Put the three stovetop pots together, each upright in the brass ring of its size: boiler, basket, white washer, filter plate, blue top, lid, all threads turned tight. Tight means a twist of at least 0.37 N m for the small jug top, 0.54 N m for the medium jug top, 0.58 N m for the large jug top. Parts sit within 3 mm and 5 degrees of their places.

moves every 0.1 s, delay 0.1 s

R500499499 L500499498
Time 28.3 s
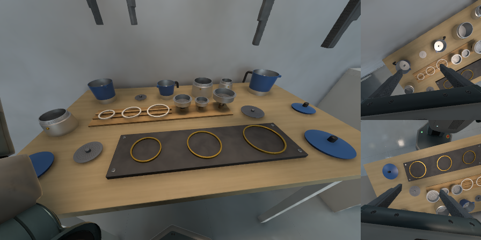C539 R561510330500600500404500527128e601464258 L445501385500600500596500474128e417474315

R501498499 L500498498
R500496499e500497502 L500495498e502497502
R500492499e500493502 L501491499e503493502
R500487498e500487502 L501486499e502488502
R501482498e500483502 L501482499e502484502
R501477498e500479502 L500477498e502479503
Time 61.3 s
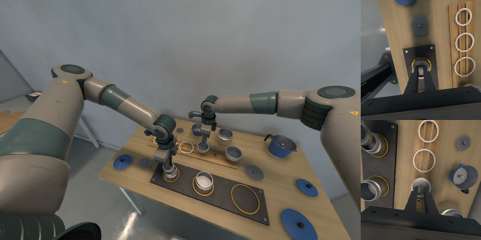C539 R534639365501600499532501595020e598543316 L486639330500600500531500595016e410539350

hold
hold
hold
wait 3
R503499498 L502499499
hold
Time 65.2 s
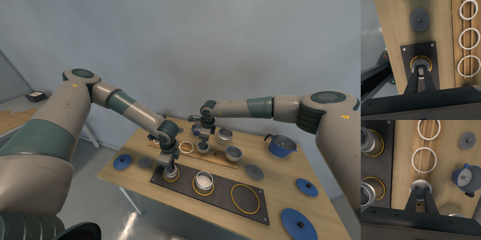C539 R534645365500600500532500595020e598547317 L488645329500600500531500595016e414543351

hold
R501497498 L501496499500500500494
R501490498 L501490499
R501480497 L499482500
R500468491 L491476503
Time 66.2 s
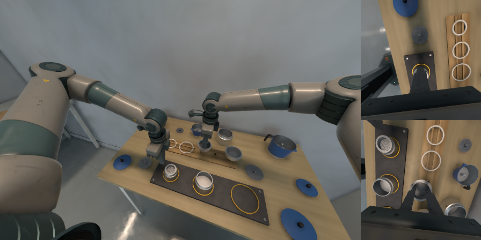C539 R533629353500600501532499595034e602536314 L475635335500600500531500595000e400536345

R496479429 L454503550e458506476
R497485428 L468508558e479508488
R498493430 L492512562e505507505
R497503436 L514515562e529508520
R498518453 L534517556e548509530
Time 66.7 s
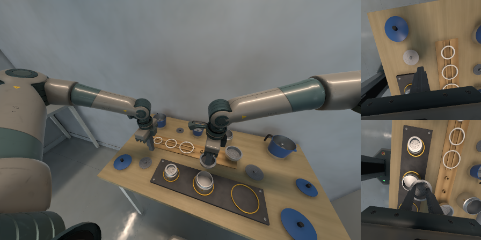C539 R531622325500600501532498595034e609525308 L461638358501600499531501595000e384539337

R499530472 L547518551e558511533
R500535487 L554520543e563514532
R500530495 L555522537
R500519497 L545523525
L531522515
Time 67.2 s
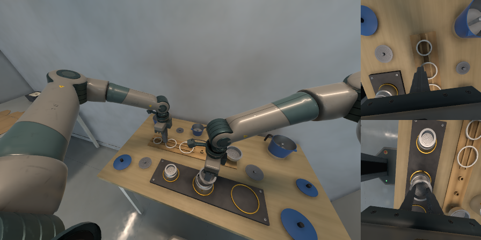C539 R530633316500600500532500595034e607531310 L479646377500600499531501595000e404543348

R500502498 L517515505
hold
hold
hold
hold
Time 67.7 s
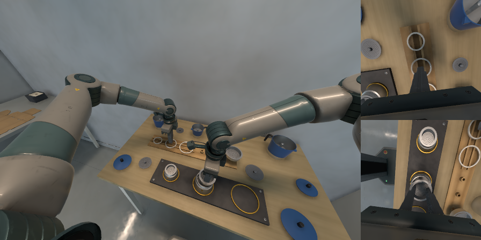C539 R530635316500600500532500595034e607532311 L485651380500600500531500595000e413547352

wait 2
R499499499 L501499499500500500540
R498499499 L500499499500500500540
R496500500 L500499499500500500540
R495500500 L500499499501500500540
R496501500 L500500499501500500540
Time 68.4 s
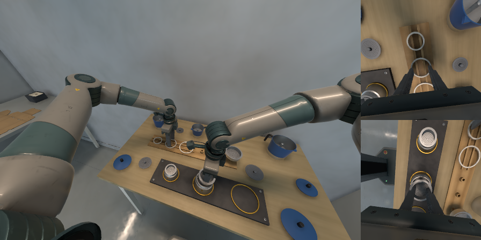C539 R529635316500600500532500595034e606533311 L485651380500600500531500595049e413547352

R497501499 L501502500500500500513
R499503499 L501503500
R500504499 L501504500
R501505499 L500504500
R501505498 L500505499
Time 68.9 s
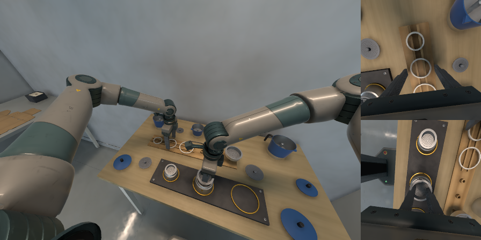C539 R528636316500600500532500595034e605534312 L485652381500600500531500595091e413548352

R500506498 L500505499
R500506498 L500505499
R500506499 L500504499
R501506499
R501506499
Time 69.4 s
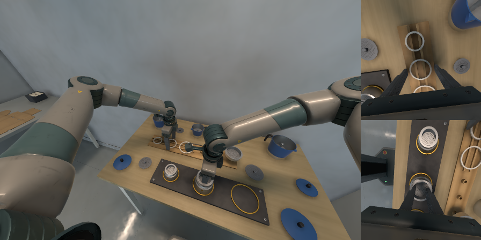C539 R528639316500600500532500595034e605536312 L485655381500600500531500595091e414550352

R500505499
R500505499 L501499498
R500505499
R501505499
hold
